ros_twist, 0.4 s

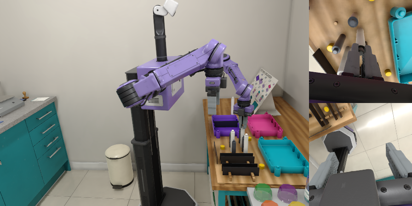R 400 -400 1217, 0 1 -100, 0 -100 -1, 94. L 501 -20 961, 0 0 -100, 96 -28 0, 11. Base. Camera 521 -1258 1550, -37 87 -33, 93 37 -9

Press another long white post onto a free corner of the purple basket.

right_twist: {linear: {x: 0.000, y: 0.000, z: 0.000}, angular: {x: 0.00, y: 0.00, z: 0.00}}
right_gripper: {position: 0.094}
left_twist: {linear: {x: 0.010, y: -0.005, z: 0.076}, angular: {x: 0.00, y: 0.00, z: 0.00}}
left_gripper: {position: 0.000}
cmd_vel: {linear: {x: 0.000, y: 0.000}, angular: {z: 0.000}}
